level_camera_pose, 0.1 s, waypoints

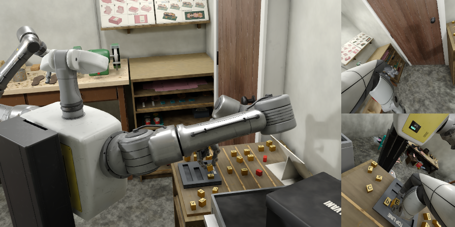R 110 740 1227, 16 99 2, -97 17 -20, 7, tips 16 35 134, 17 67 135, 7 48 68, -11 46 60. L -528 486 1617, 0 100 0, -64 0 -77, 104, tips 9 10 133, 25 -112 135, 6 -113 135, -11 -113 131. Camera 823, -2 39 92, 100 5 0
R528685557516599502403517480007t500500500i500500500m500500500r500500500 L368621654500600500436500423104t500500500i500500500m500500500r500500500

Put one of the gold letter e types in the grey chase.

R527686557517598502402517486000t501520494i503482493r500499501
